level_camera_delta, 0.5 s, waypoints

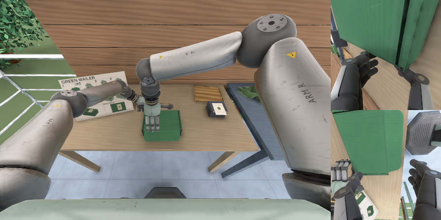R -63 484 355, -3 100 6, 2 6 -100, 110, tips 0 -65 145, 23 62 147, 0 63 146, -23 63 147. L -101 633 554, 66 75 0, -75 66 0, 36, tips 0 28 144, 23 -26 146, 0 -26 146, -23 -26 146. Base. Head 0 49. Camera 1461, 0 75 66, 100 0 0

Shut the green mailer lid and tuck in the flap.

R499519554457501500499t500499500i500500500r500500500 L499500500500500500499t500500500i500501500m500501500r500500500 B500500500 E500500
